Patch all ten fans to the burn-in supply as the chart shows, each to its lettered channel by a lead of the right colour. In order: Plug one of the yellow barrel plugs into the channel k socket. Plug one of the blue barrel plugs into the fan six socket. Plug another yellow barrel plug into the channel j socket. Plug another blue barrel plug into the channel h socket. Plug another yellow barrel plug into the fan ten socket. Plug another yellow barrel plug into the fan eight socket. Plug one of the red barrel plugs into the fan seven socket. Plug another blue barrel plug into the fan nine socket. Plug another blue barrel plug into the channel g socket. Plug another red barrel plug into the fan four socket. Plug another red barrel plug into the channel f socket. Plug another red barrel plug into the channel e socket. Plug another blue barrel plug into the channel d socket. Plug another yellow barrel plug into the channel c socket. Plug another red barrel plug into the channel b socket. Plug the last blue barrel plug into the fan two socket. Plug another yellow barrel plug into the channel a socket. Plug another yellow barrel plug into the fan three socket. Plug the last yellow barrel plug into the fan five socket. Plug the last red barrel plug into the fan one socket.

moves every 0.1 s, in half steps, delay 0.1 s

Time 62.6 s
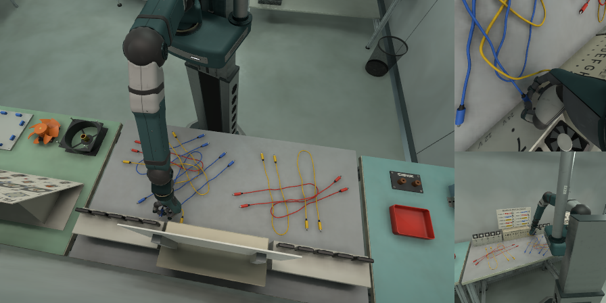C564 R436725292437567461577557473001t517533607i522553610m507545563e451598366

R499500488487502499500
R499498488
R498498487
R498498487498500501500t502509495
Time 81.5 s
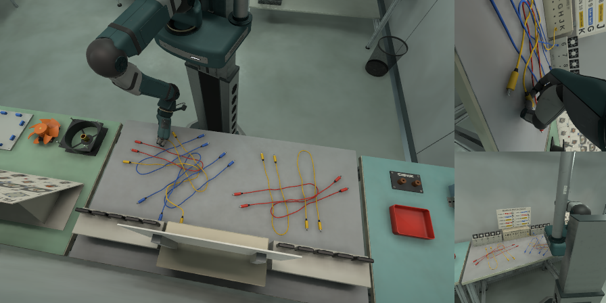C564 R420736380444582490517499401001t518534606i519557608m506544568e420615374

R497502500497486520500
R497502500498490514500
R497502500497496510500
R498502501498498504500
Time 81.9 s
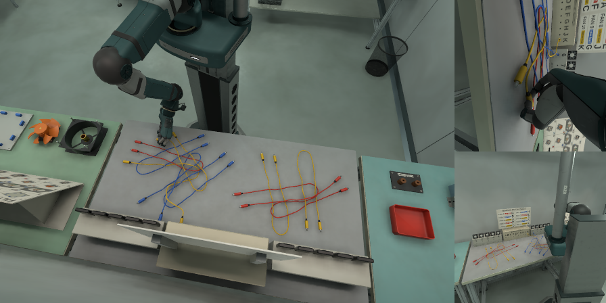C564 R419735380435574482527500404001t518534606i518557608m506544567e421619374

hold
R500502500
hold
hold
Rt500505498i501493497
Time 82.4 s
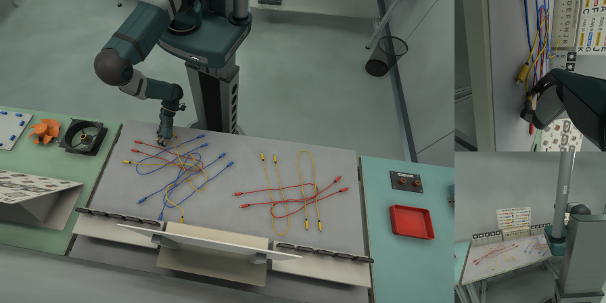C564 R418735380434573481527500404001t518534606i518557608m506544567e421619374

R500500500t500510495i502489494
R500486500t501514493i503486492m500501498
R502470496502498499500t501512494i503488493
R512458479506490501500t500511495i502489495m500500497
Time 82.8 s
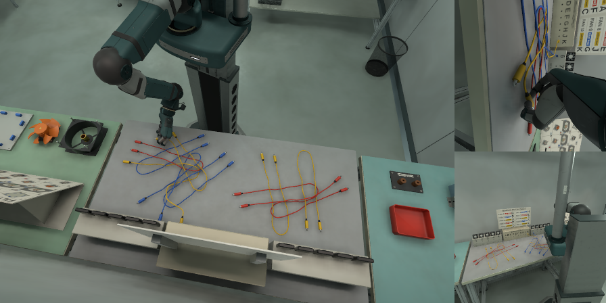C564 R419732380435573482528501404001t518534606i519556608m506544565e421616373

R524452458512480504500i502490494m500501498
R539456433519468506500t501511494m500501498
R549464417523462508500
R555472408523460508500t502511494i503489493
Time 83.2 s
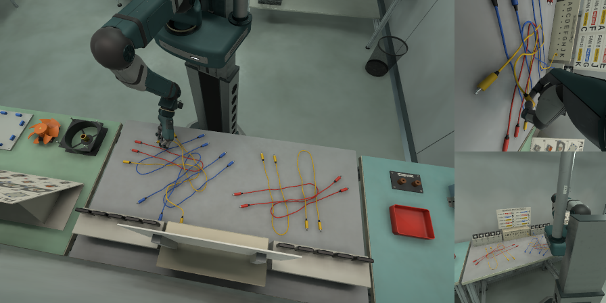C564 R426723366436573477548514413001t517534606i519556608m506545563e433596370

R558476402526460509500t502512493i503488492
R558478402526460509500t502514492i503487491
R558480402524462510500i503486491
R561484403524462510500
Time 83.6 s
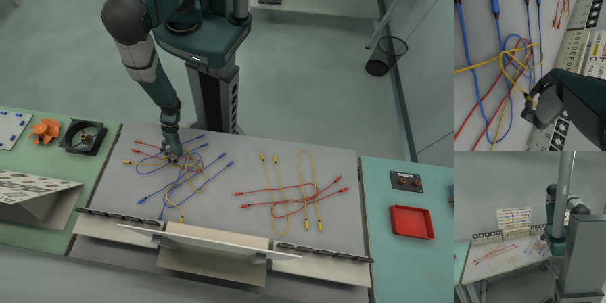C564 R436719348438573472567531432001t517535606i519555608m506545563e445583371

R563488402524464510500
R561490403524466510500
R561490403521466509500
R561494403521468509500
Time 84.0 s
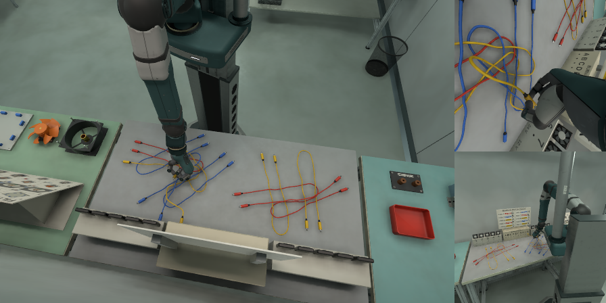C564 R450716323440573467579548462000t517535606i519555608m506545563e458577373

R560500404521468509500
R556506406521470509500
R549514414517474507500
R533522425511484505500
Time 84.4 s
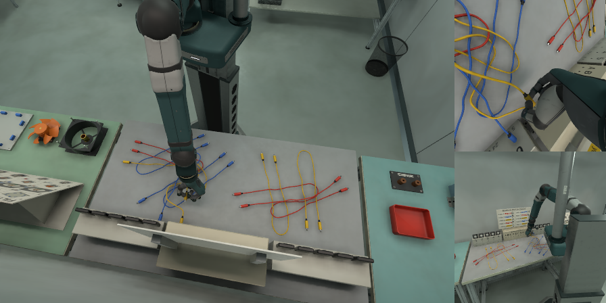C564 R460717305442574466581557486000t517535606i519555608m506545563e464583370

R518528438507492503500
R507530454
R501526467
R498518480
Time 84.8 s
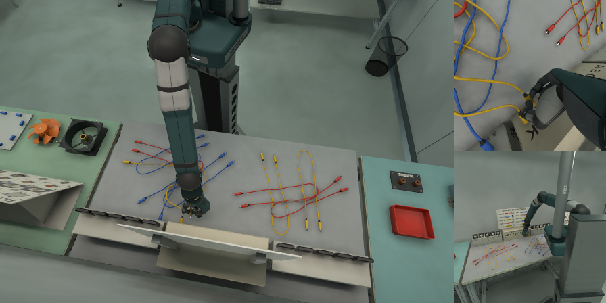C564 R464723293443575466580559494000t517535606i519555608m506545563e466597366

R498510487
R498506494t502510495i502489493
Rt502505498i501493496m500500499
hold
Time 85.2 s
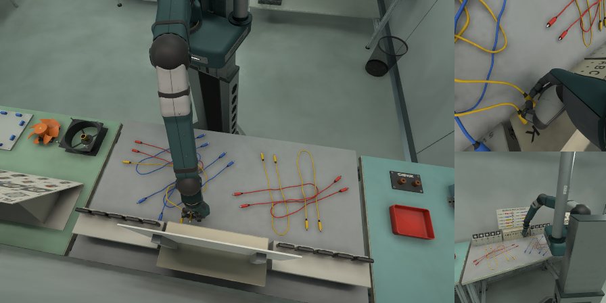C564 R463725290443574466580559493001t517535606i519555608m506545563e466602366

hold
hold
hold
R499500496503508498500
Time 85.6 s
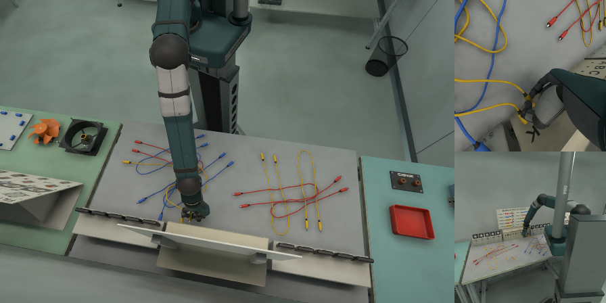C564 R463725290443574466580559493001t518534606i519555608m506545562e466602366

R501500492508516497500
R500500490509518496500
R500500490509520496500
R499500488508516497500
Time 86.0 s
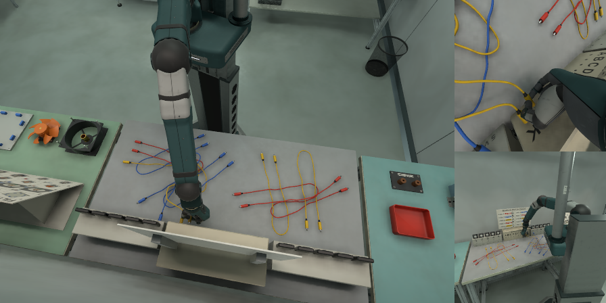C564 R463725289442578476581557487001t518534606i519555608m506545562e466605365

R499500488503508498500
R498500487
R498500487500502500500
R498498487
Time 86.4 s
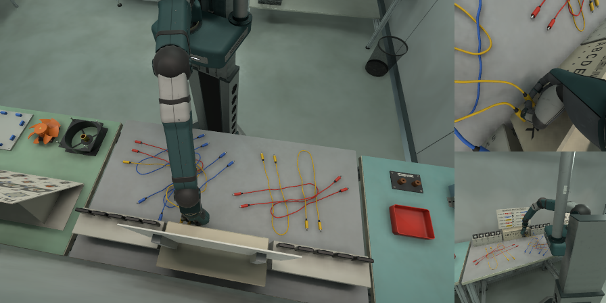C564 R463726286441579482581557484001t518534606i519556608m506545562e465611365

R496498488t500507497m500500501
R497498490t500509496i502491494
Rt500510495i502490493
Rt500511495i502488493
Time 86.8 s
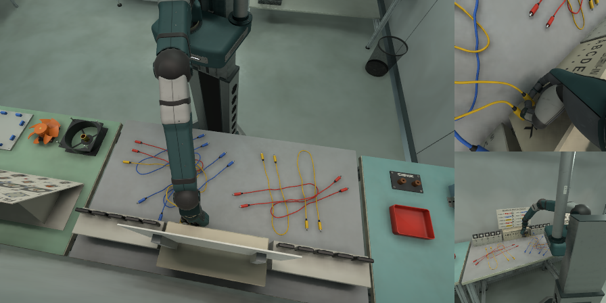C564 R463726286441579482581557484001t519535606i519555608m506545563e465612365

Rt500513494i502487492
Rt501514493i503486491
hold
hold
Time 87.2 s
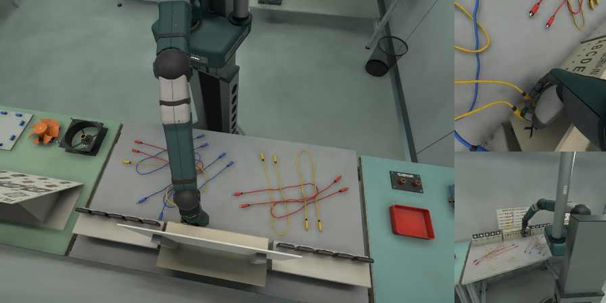C564 R463726286441579482581557484000t519535606i519556608m506545563e465612365

hold
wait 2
R497494490
R498492487
R497492482
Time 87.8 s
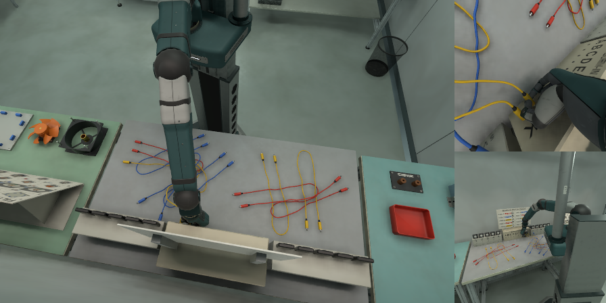C564 R463726285441579482581557484000t519535606i519556608m506545563e465613365

R498492480
R497492478
R497494478
R497492478
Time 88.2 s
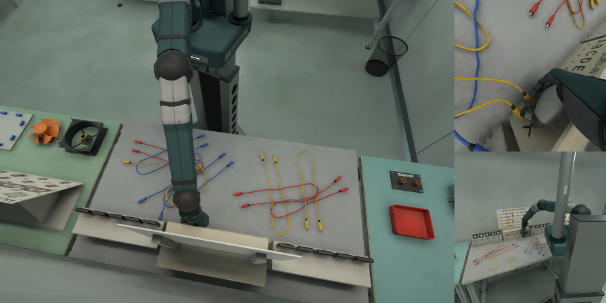C564 R463726285441579482581557485000t519535606i519556608m506545563e465614365

R497492478
hold
hold
R494490475
R493490473
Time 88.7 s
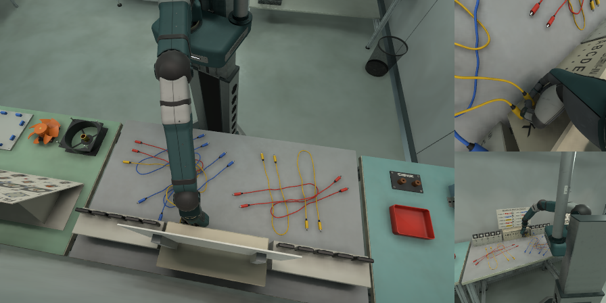C564 R463726285441579481581557486000t519535606i519556608m506545563e465614365

hold
R495490472
hold
hold
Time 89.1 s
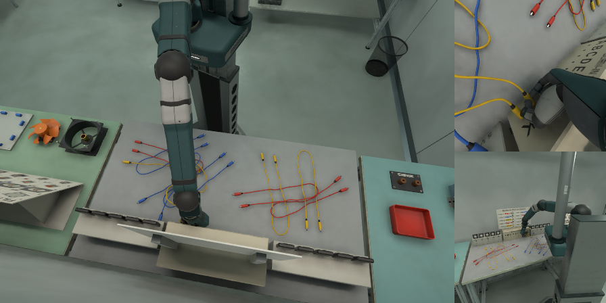C564 R463726285441579481581557486000t519535606i519556608m505545562e465615365

R495490479
R497490485
R497490492
R498490497
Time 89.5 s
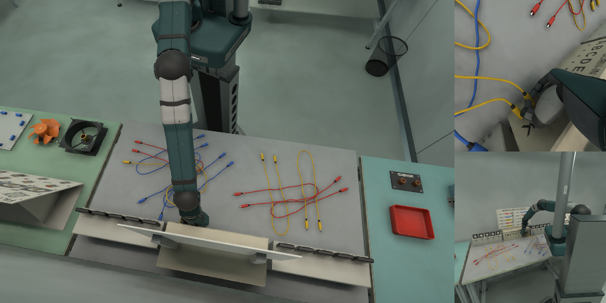C564 R463725285441579481581557486000t519535606i519556608m506545563e465612365

R498490501
R500492503
hold
R501494502t502510494i503488492
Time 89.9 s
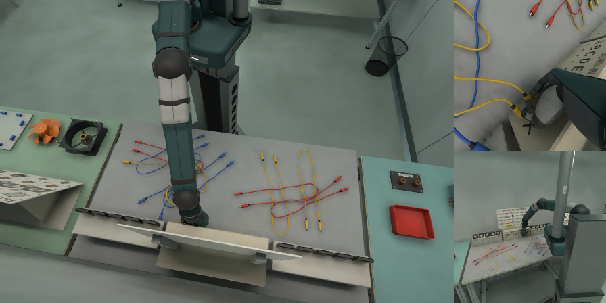C564 R463725285441579482581557484000t518536606i518556609m506545563e465611365

R501494502500500500500t501503499i501496498
Rt500499500i500501500
Rt501496502i500503500
Rt500494501i499504499
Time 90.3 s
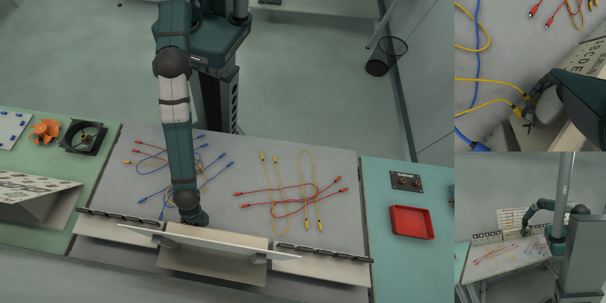C564 R463724285441579482581557484003t517534606i518559610m506545563e465611365

Rt500494500i499507498m500498504
Rt500498499m500499505
Ri500502499m500500508
Rm500500507
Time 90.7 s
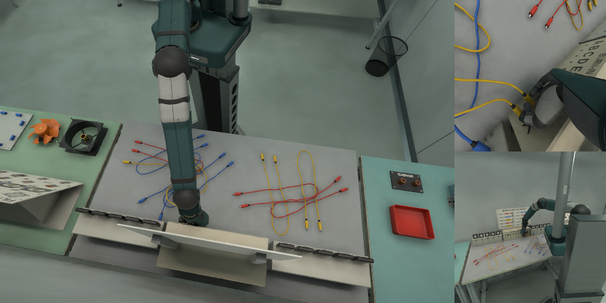C564 R463724285441579482581557484010t518530606i517565608m506544568e465610365

Rm500500507
Rm500501508
Rm500501508
hold
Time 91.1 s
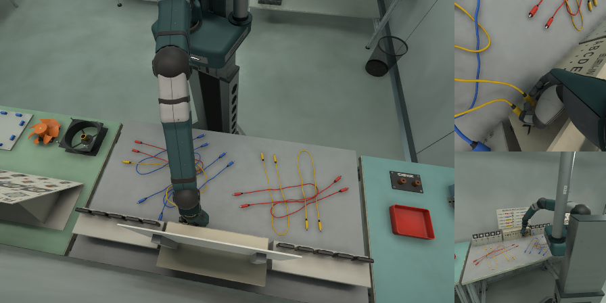C564 R463724286441579482581557484009t518530606i518564608m506544578e465610365

hold
R500502500496496501500m500500503
R498502501490488503500m500499501
R500502503485482503500m500499500
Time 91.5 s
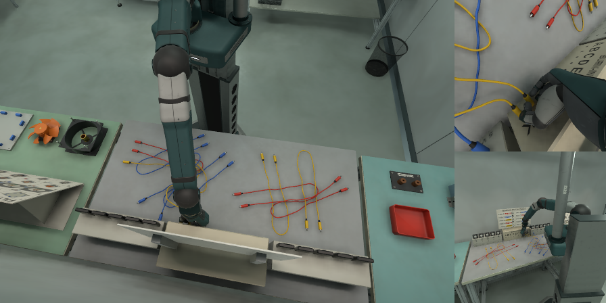C564 R463724285441578476581557486009t518530606i518564608m506544582e465608365

R501502504483480504500m500499496
R501504504485482506500
R500504503486486505500m500500497
R498502501491490504500m500500498
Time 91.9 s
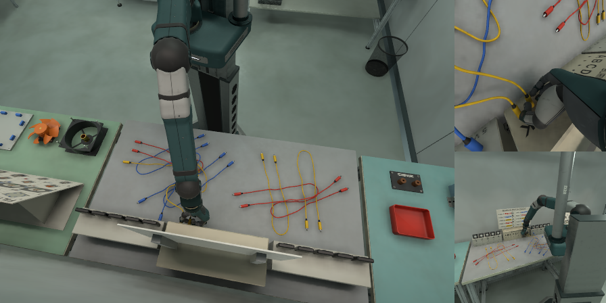C564 R463725285443572460581558490008t518530606i518564608m506543578e466604365

R498500501494492502500m500500498
Rm500500498
R500500500
R500500500500500500500m500500499
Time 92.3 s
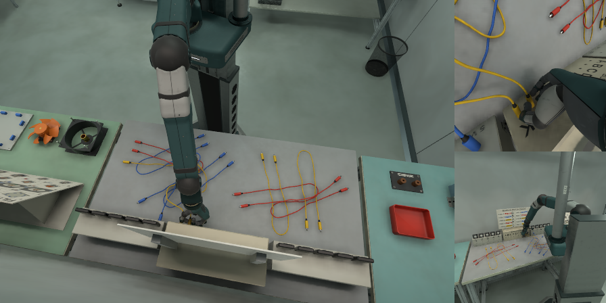C564 R463725285444570456580559491008t518530606i518564608m506543575e466603366

Rt500505500i501495500m500501499
hold
Ri500495500
Rt500497500i500495500
Ri500495500
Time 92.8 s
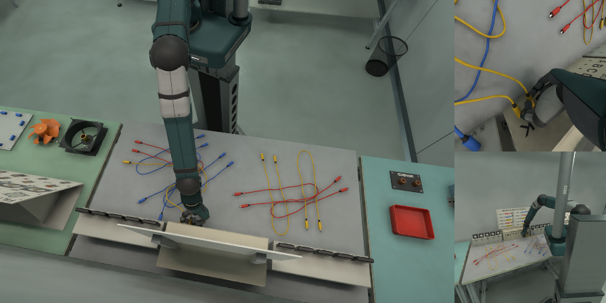C564 R463725285444570456580559491003t518534606i518559608m506544574e466603366

Rt500500499i500498499
Rt500508497i501494496m500500497
Rt501513494i502490493
Rt502513493i503488492m500500497
